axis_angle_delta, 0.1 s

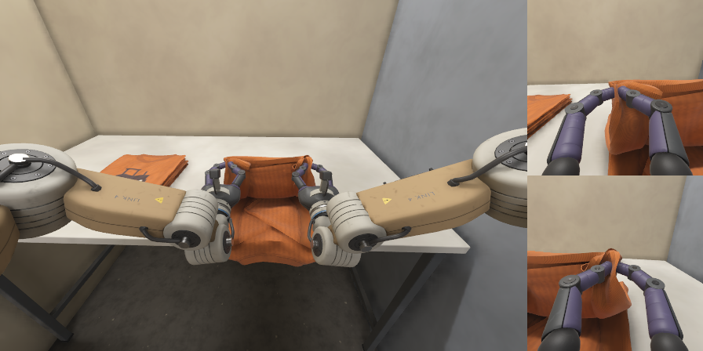R 605 -125 955, 99 2 15, 2 -100 0, 0, tips 0 -10 144, 0 6 143. L 609 101 957, 99 1 16, 1 -100 0, 0, tips 0 11 143, 0 -5 142. Base. Head 0 31. Camera 135 0 1218, 85 0 -53, 0 -100 0

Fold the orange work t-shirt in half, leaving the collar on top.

right position: -1.1 0.0 -1.1; rotation: 0.00 -1.00 0.00 2.2; gripper: 0.0; thumb: 0.0 2.8 -1.8; index: 0.0 -3.8 -2.9
left position: -1.0 0.0 -1.1; rotation: 0.01 -1.00 -0.01 2.2; thumb: 0.0 -2.8 -1.7; index: 0.0 3.5 -2.5
base: 0.0 0.0 0.0
head: 0.0 0.1
